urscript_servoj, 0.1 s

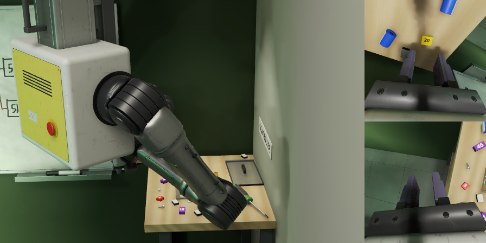R joints 35 13 -89 129 15 -73 -148, 226 136 135, 21 67 -71, 95 -30 -1, 27. L joints 35 41 -46 92 52 -92 102, 511 304 52, 0 0 -100, -93 37 0, 36. Torso joints 456. Base. Camera -656 -1280 884, 58 74 -34, 78 -63 -2
servoj([0.6158, 0.2202, -1.5604, 2.2531, 0.2586, -1.2764, -2.5753]) # right
rq_move(181) # right
servoj([0.6134, 0.7234, -0.8012, 1.6011, 0.9138, -1.6051, 1.7863]) # left
rq_move(158) # left
set_torso([0.456])
set_base([0.000, 0.000, 0.0000])

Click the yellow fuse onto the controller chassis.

servoj([0.6123, 0.7188, -0.8034, 1.5930, 0.9098, -1.5994, 1.7836]) # left
set_base([0.000, 0.000, -0.0002])
